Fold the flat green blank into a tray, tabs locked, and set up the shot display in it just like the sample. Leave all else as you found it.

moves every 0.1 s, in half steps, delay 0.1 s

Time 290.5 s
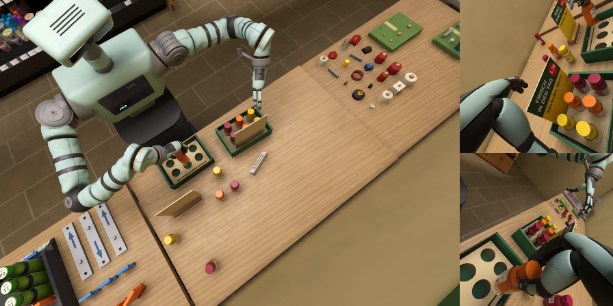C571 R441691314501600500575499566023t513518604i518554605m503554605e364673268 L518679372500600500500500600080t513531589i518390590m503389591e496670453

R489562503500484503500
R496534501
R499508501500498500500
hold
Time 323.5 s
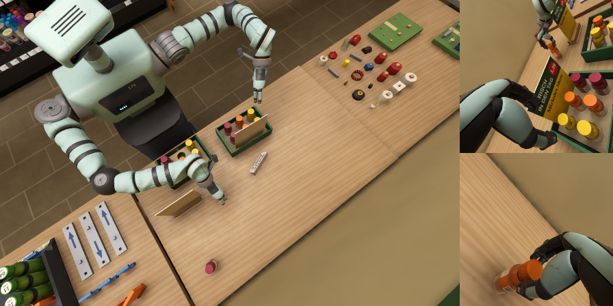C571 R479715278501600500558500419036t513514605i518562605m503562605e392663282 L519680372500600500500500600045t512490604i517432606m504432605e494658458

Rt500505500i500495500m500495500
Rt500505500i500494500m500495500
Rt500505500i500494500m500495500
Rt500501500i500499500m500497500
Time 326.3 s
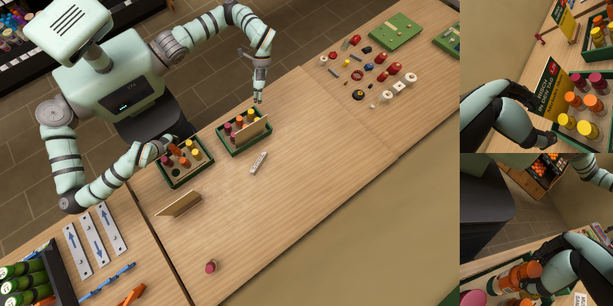C571 R430700324501600501545499589023t513519605i518554605m503555605e360673267 L519680371500600500500500600045t512490604i517432606m504432605e494658458

hold
hold
hold
hold
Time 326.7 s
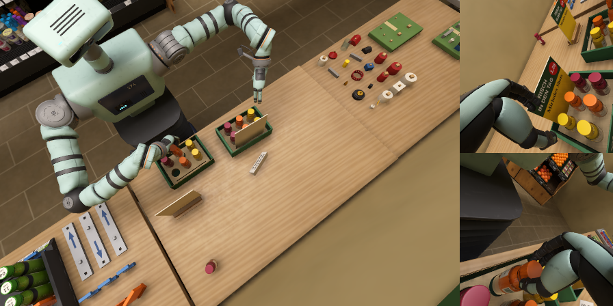C571 R430703325501600501541499591023t513519605i518554605m503555605e361676268 L519680372500600500500500600045t512490604i517432606m504432605e494658458

hold
hold
R499496499
hold
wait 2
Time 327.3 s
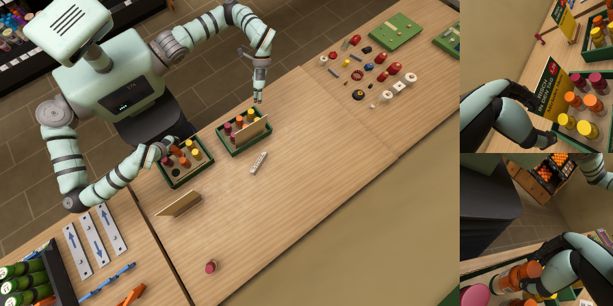C571 R430703324501600501541499591023t513519605i518554605m503555605e361675268 L519680372500600500500500600045t512490604i517432606m504432605e494658458

R497510503
R496522504
R496526504
R497526503
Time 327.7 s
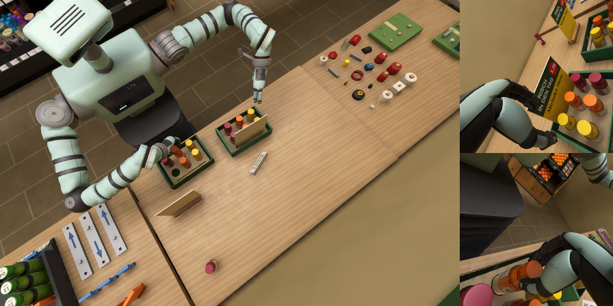C571 R430706325501600501541499591023t513519605i518554605m503555605e361677268 L519680372500600500500500600045t512490604i517432606m504432605e494658458

R497526500
R497526500
R499520501
R497512503
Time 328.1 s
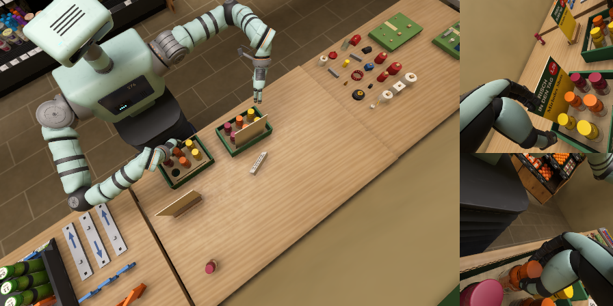C571 R430713325501600501541499591023t513519605i518554605m503555605e359682270 L519680372500600500500500600045t512490604i517432606m504432605e494658458

R497504500
hold
hold
R497498500t501514497i499492498m501495498
R497496500t500505499i500497499m500498499
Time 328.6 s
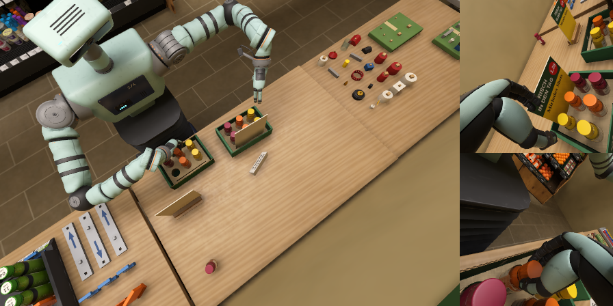C571 R430714325501600501541499591023t512519605i518555605m503555605e359683270 L519680372500600500500500600045t512490604i517432606m504432605e494658458

Rt500499500i500501500m500501500
R497494500t500499500i500501500m500501500
R497482500t500498500i500502500m500502500
R497462500500502500500t500498500i500502500m500503500
R496426501500516500500t500495500i500506500m500506500
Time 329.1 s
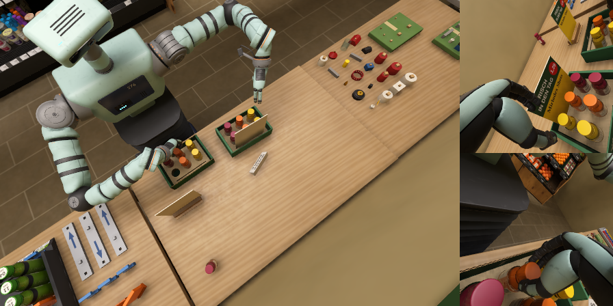C571 R430711325501600501541499591027t512517605i518557605m503557606e359682270 L519680372500600500500500600045t512490604i517432606m504432605e494658458

R497392500500532500500t500491500i500511500m500511500
R497376497500544500500t500489500i500514500m500513500e497410477
R499378490501552501500t500493500e493408482
R503406455501554501500
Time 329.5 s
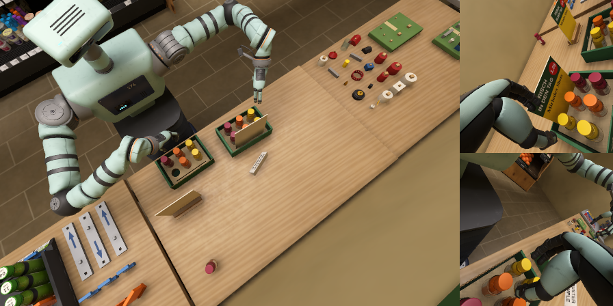C571 R430688324501600500564500577049t512508605i518569606m503569606e359666265 L519680372500600500500500600045t512490604i517432606m504432605e494658458

R509436418500552500500m501502500
R513466391501552499500
R514490381500554500500
R514498378500554500500
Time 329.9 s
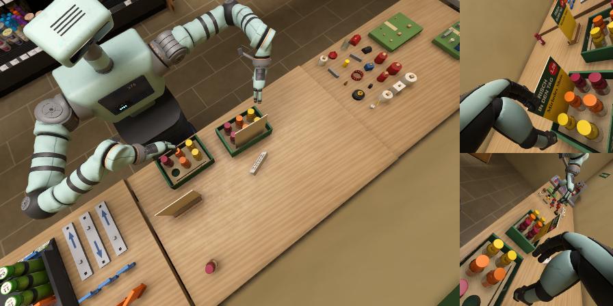C571 R433677305501600501589499545054t512506605i518572605m504572606e351653263 L519680372500600500500500600045t512490604i517432606m504432605e494658458

R516498377500554500500
R516500377497554500500
R516500377497554500500
R516500377497554500500
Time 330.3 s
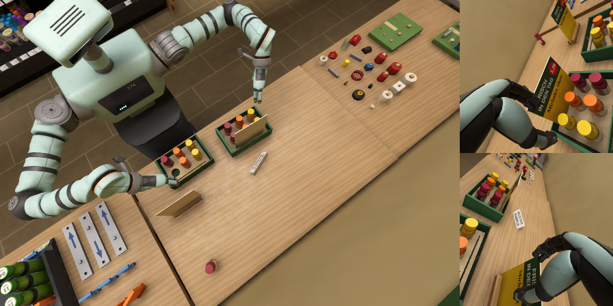C571 R437677278500600501600500506054t512506605i518572605m504572606e344651262 L519679372500600500500500600045t512490604i517432606m504432605e494658458

R516500377497552500500
R516500377500552500500
R514502378500554500500
R514502378497554500500
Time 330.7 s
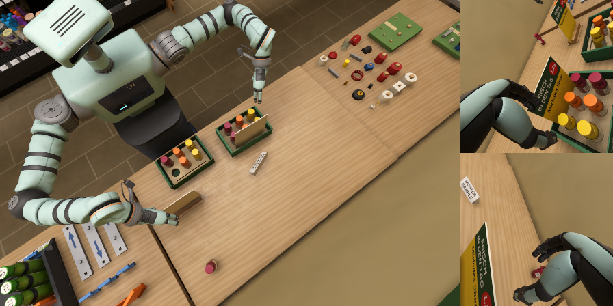C571 R440677251500600502594500466054t512506605i518572605m504573606e345649262 L519679372500600500500500600045t512490604i517432606m504432605e494658458

R517500378496554501500
R517500378497554500500
R516500383497552500500
R511500407496542501500
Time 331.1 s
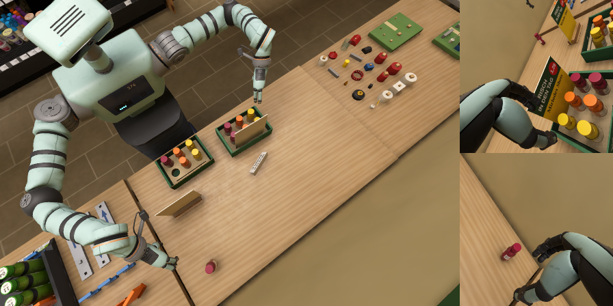C571 R444677224501600502573501431054t512506605i518572605m504573606e356647264 L519680372500600500500500600045t512490604i517432606m504432605e494658458

R507500434496530501500
R503500466497516500500
R500500492
R497500500
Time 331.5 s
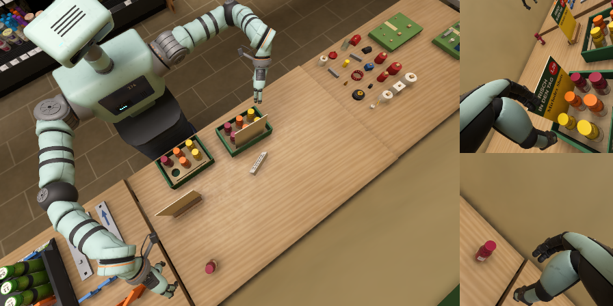C571 R446677211501600501558501419054t512506605i518572605m504573606e368646267 L519680372500600500500500600045t512490604i517432606m504432605e494658458

hold
hold
hold
R497498503
R496498504
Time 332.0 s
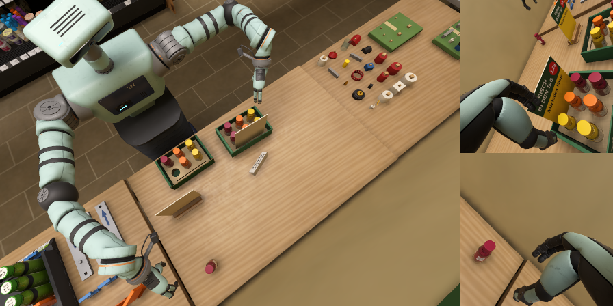C571 R446677211501600501558500419054t512506605i518572605m504573606e369646267 L519680372500600500500500600045t512490604i517432606m504432605e494658458

hold
hold
R496498501
hold
B503503500
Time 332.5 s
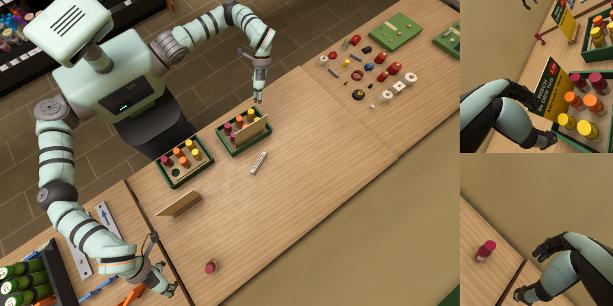C571 R446677212500600501558500419054t512506605i518572605m504573606e368646267 L519680372500600500500500600045t512490604i517432606m504432605e494658458

B511512500
B521524499
B529533499
B532536500
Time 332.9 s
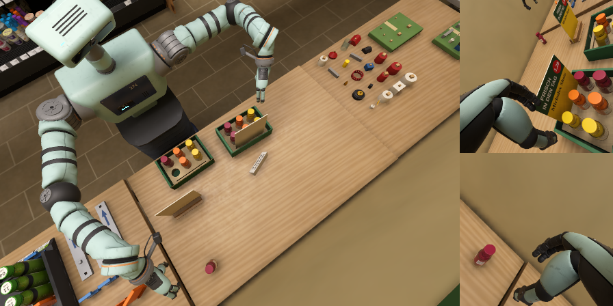C571 R450677211501600501558500419054t512506605i518572605m504573606e376646266 L524678371501600500500500600045t512490604i517432606m504432605e501658457

B530532500
B522524499
B511512499
hold
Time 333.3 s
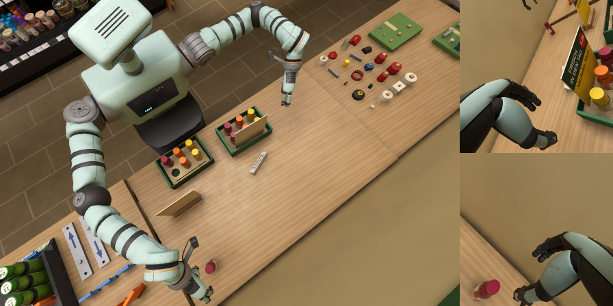C571 R474678208499600501558501419054t512506605i518572605m504573606e393646264 L547681368499600500500500600045t512490604i517432606m504432605e520658455

hold
hold
hold
hold
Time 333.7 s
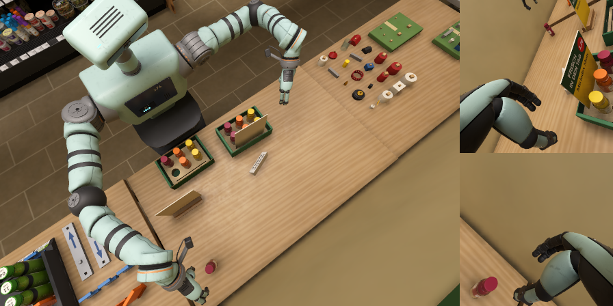C571 R469677208501600500558500419054t512506605i518572605m504573606e393646264 L543678368501600500500500600045t512490604i517432606m504432605e520658455

hold
hold
hold
hold
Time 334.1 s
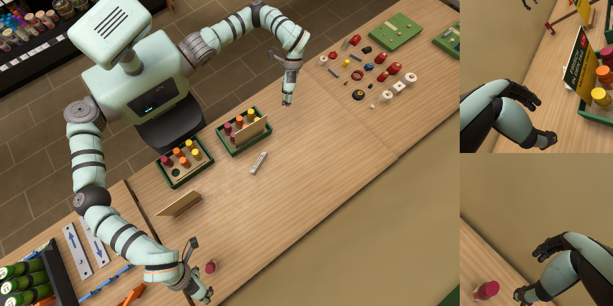C571 R472678208500600501558500419054t512506605i518572605m504573606e394646264 L546680368500600500500500600045t512490604i517432606m504432605e521658455

R497524503
R501556501
R500584500
R497598500
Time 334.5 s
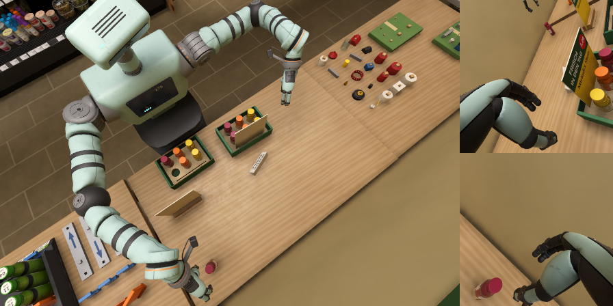C571 R472683208500600501558500419054t512506605i518572605m504573606e393649264 L545680368500600500500500600045t512490604i517432606m504432605e521658455

R496586501
R496560504
R497530503
hold
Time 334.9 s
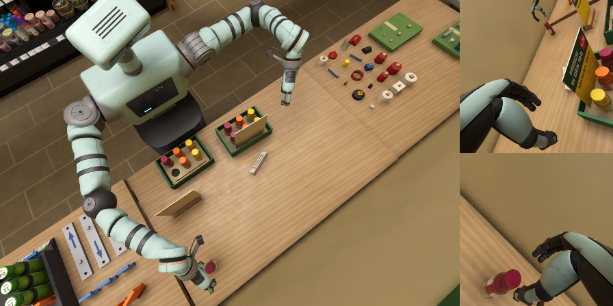C571 R472702208500600501558500419054t512506605i518572605m504573606e392659263 L545679368500600500500500600045t512490604i517432606m504432605e521658455

R496498501
hold
R496502501t500501500i500498500m500497500
R497524503t500503500i500495500m500495500
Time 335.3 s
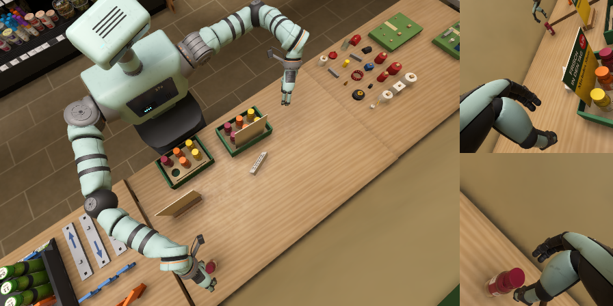C571 R472704208500600501558500419054t512506605i518572605m504573606e392660264 L545680368500600500500500600045t512490604i517432606m504432605e521658455

R496544504m500495500
R497546503i500495500m500495500
R497534503t500503500i500495500m500495500
R497518503i500495500m500494500
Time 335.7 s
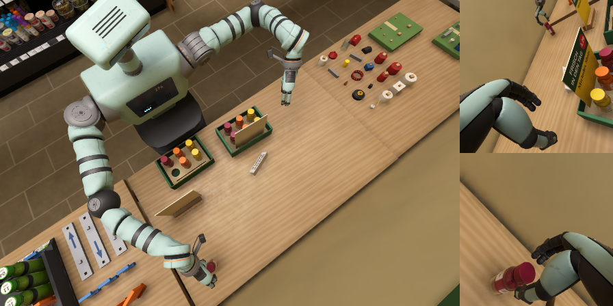C571 R472712209500600501558500419046t512508605i518567605m504567606e393664264 L545680368500600500500500600045t512490604i517432606m504432605e521658455

R496506501t500504500i500495500m500494500
Ri500495500m500494500
Rt500504500i500494500m500494500
Rt500505500i500494500m500494500
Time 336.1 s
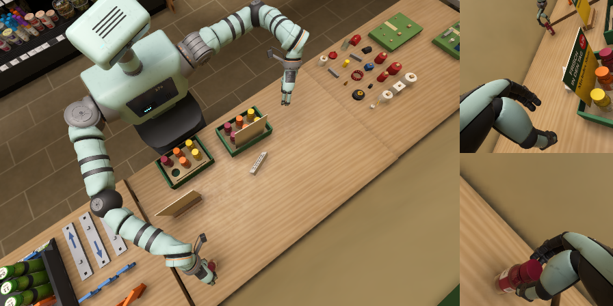C571 R472715209500600501558500419036t512512605i518561605m504560606e393665264 L545679368500600500500500600045t512490604i517432606m504432605e521658455

Rt500505500i500494500m500494500
Rt500506500i500494500m500494500
Rt500501500i500494500
Rt501507499i500496499m500498499
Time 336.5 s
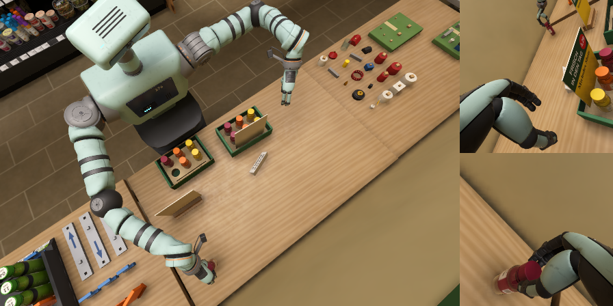C571 R472715209500600501558500419026t512516605i518555606m504554606e393665264 L545680368500600500500500600045t512490604i517432606m504432605e521658455

Rt501514497i499493498m500497498
R496492501t502520495i499491496m500495497
R497478503500498500500
R499432501500488500500t501514497i499491497m500494498
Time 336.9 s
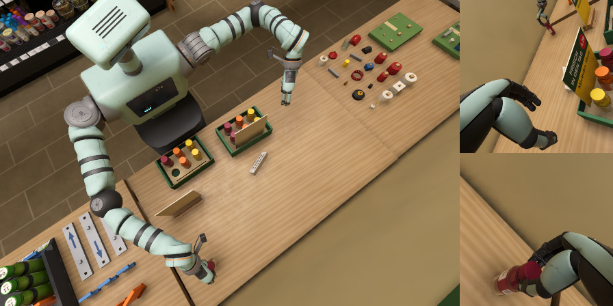C571 R472714209500600501558500419023t513518605i518554606m504553606e393665264 L545680368500600500500500600045t512490604i517432606m504432605e521658455

R496388501500476500500e494446492
R496366501500468500500t500515497i499489497m500493498
R496362501500464500500t501517496
R496366501500462500500t501518495i500487496m501492497
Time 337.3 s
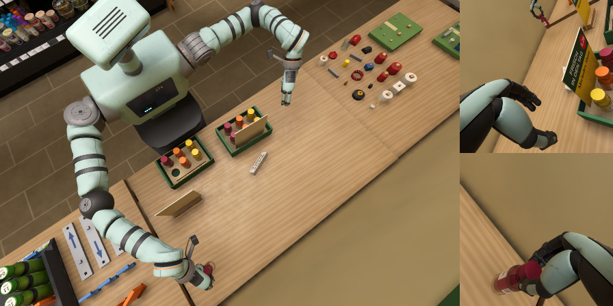C571 R472694209500600500570500429023t513518605i517554605m503553606e391655263 L545679368500600500500500600045t512490604i517432606m504432605e521658455

R494370506500462500500t501519495i500488496
R482384530501462499500
R466404559501462499500
R450442586499462499500e417494476
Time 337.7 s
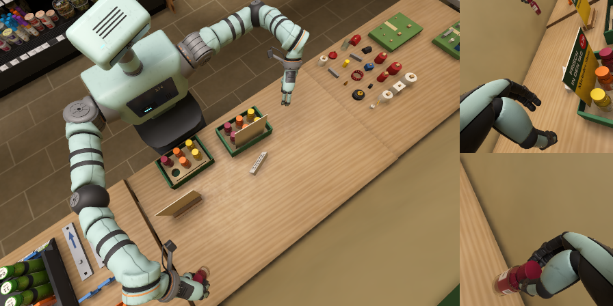C571 R471666211500600501588500452023t513518605i518553606m504553606e394643264 L546680368500600500500500600045t512490604i517432606m504432605e521658455

R439478609500462500500
R435498619501462501500
R438500619503462500500
R439502620504462501500
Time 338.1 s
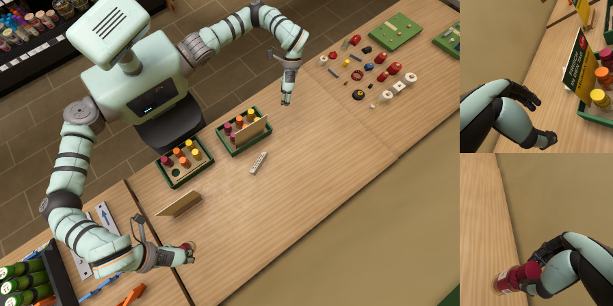C571 R459659233501600499598499479023t513518605i518553606m504553606e373644260 L545679368500600500500500600045t512490604i517432606m504432605e521658455

R438502619503462503500
R438500619504462501500
R438500619504462501500
R438502619503462503500
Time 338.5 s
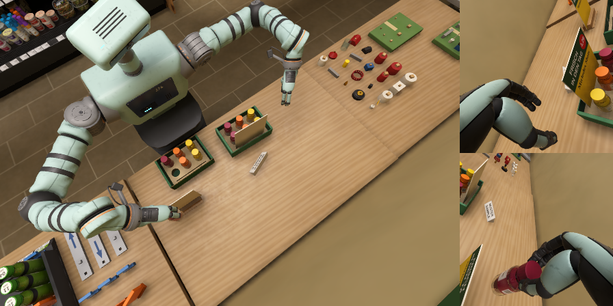C571 R447659259501600499600499508023t513518605i518553606m504553606e357645260 L545680368500600500500500600045t512490604i517432606m504432605e521658455

R439500620503462503500
R439500620504462501500
R439506617504462501500
R443530607503462503500
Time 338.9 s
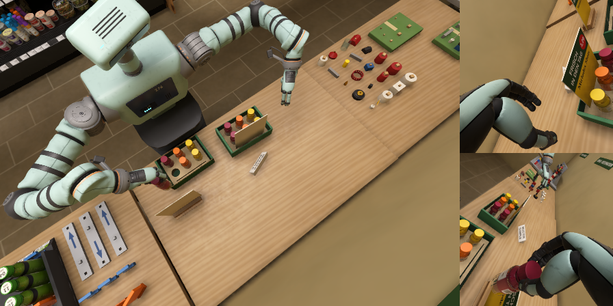C571 R434659285501600499593499536023t513518605i518553606m504553606e347644263 L545679368500600500500500600045t512490604i517432606m504432605e521658455

R453558592503462503500
R470592555504462501500
R486618523503462500500
R494630508501462501500
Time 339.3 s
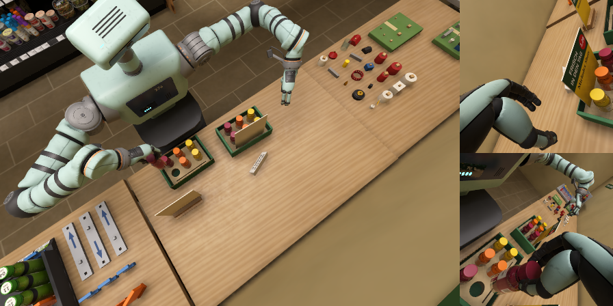C571 R425671303501600500579500561023t513518605i518553606m504553606e343651263 L545679368500600500500500600045t512490604i517432606m504432605e521658455

R497624503501464501500
R497600503500470500500e510584513
R496570504499478499500
R496534504
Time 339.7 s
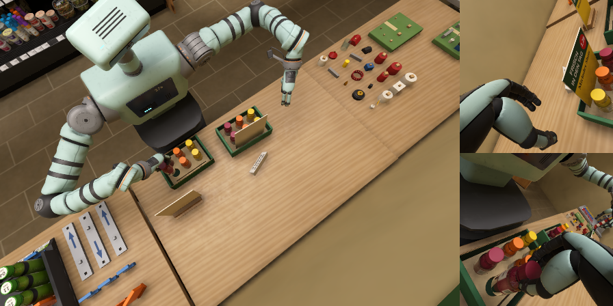C571 R425698304500600501560499580023t513518605i518553606m504553606e345671265 L545679368500600500500500600045t512490604i517432606m504432605e521658455

R499508501499498501500
hold
R499496501500500500500
hold
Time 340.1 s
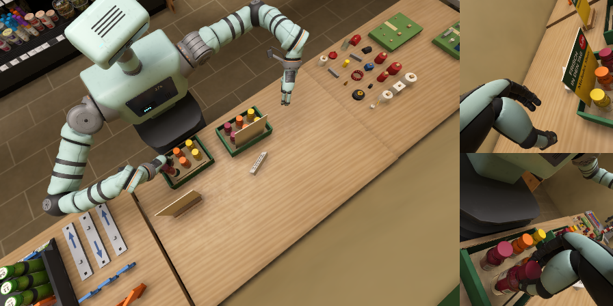C571 R425703304500600500556500583023t513518605i518553606m504553606e345675265 L545679368500600500500500600045t512490604i517432606m504432605e521658455

R501502504
R506506506
R504510504
R501512501
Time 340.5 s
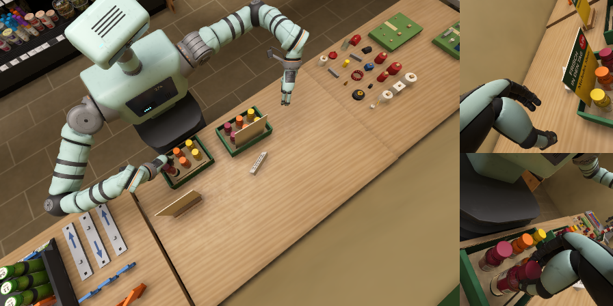C571 R425704305500600501556499583023t513518605i518553606m504553606e346676265 L545679368500600500500500600045t512490604i517432606m504432605e521658455

R499518501
R499524501
R499526501
R497526500
